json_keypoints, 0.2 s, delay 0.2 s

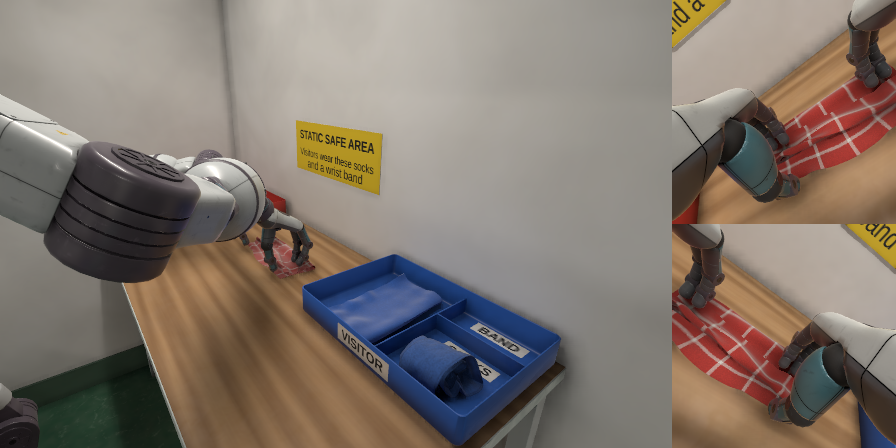R 708 -100 31, 0 0 -100, 100 5 0, 50, tips 21 23 153, 30 93 155, 6 93 155. L 715 86 33, 0 0 -100, -100 10 0, 50, tips 22 -22 154, 30 -93 154, 6 -93 155. Base. Camera 294 -886 477, 56 75 -36, 80 -59 1
{"right": {"points": [708.4, -100.4, 150.6, 673.2, -102.0, 30.7, 742.9, -98.4, 30.5], "thumb": [21.5, 23.0, 153.1], "index": [30.0, 93.3, 154.7], "middle": [6.0, 93.2, 154.7]}, "left": {"points": [714.9, 86.5, 153.4, 679.7, 89.7, 33.5, 749.5, 82.9, 33.3], "thumb": [21.6, -22.4, 153.6], "index": [30.1, -92.6, 154.4], "middle": [5.8, -93.3, 154.7]}, "base": [0.0, 0.0, 0.000]}

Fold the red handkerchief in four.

{"right": {"points": [701.1, -100.3, 150.5, 665.7, -101.8, 30.7, 735.4, -98.3, 30.4], "thumb": [21.3, 22.3, 153.2], "index": [29.6, 92.6, 154.6], "middle": [6.2, 93.0, 154.5]}, "left": {"points": [707.2, 86.2, 153.5, 671.9, 89.8, 33.6, 741.3, 82.7, 33.3], "thumb": [21.4, -22.8, 153.5], "index": [30.1, -92.7, 154.4], "middle": [5.9, -93.6, 154.7]}, "base": [0.0, -0.2, 0.000]}
